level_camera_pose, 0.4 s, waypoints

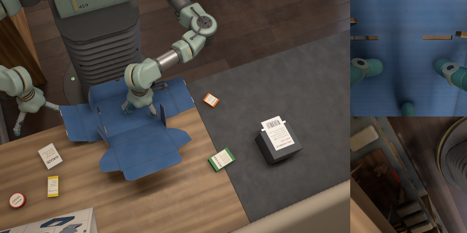R -422 1171 503, 2 100 0, 58 -1 82, 142, tips 0 -109 127, 94 54 130, -96 55 129. L -55 1167 532, -1 100 0, 78 0 -62, 68, tips 0 42 147, 36 -21 147, -36 -21 147. Base. Camera 2024, 6 92 39, 100 -6 0
R394793376502600500558499582142t500500500i500500500m500500500 L486792383499600500578500438068t500500500i500500500m500500500 B500500500

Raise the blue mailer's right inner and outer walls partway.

R408779367506600501533497594142t500500499i501501498 L486795383500600500578500438074t500501499i499499502m493497502
